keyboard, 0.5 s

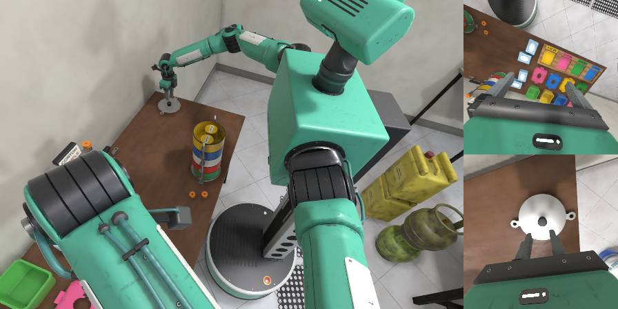R -239 898 1107, 0 100 0, 34 0 94, 36. L -117 434 111, -1 100 -1, -6 -1 -100, 110. Base. Camera 1747, 11 78 62, 99 -13 0

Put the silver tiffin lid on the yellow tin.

R> a4 f6 w11 e2
